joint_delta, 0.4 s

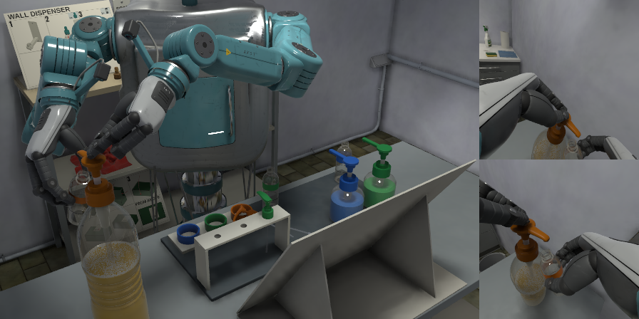R joints 69 14 -24 91 18 -106 75, 639 -172 285, 26 43 -87, 75 -65 -10, 31, tips 16 22 124, 24 69 125, 6 68 125. L joints 96 -1 -62 56 49 -53 91, 686 -120 379, 21 -79 -57, -97 -25 0, 0, tips 15 -39 124, 17 -50 125, 6 -44 69. Torso joints 312. Base. Camera 1332 50 707, -88 4 -48, 6 100 -2

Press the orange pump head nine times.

R500500500495500504499485t502524493i499488497m500490497 L472511472513488530520500t502478491i504520490m501500498 B500500500
